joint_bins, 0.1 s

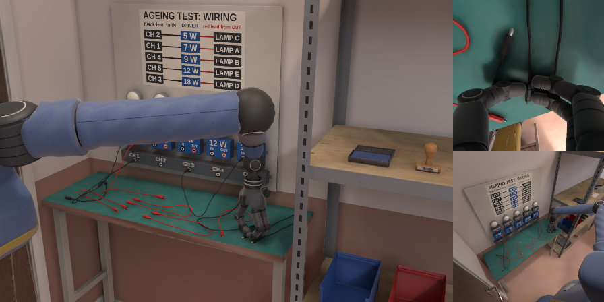R joints 104 63 -127 93 -70 7 -125, 684 -594 3, -10 0 -100, -44 -90 4, 7, tips 0 -15 159, 15 14 160, -15 15 158. Torso joints 687. Base. Camera -706 -1167 817, 86 41 -32, 43 -90 0

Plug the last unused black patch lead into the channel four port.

128 128 128 128 128 128 128 12 128 128 128 128 127 128 128 128 128 128 128 128 128
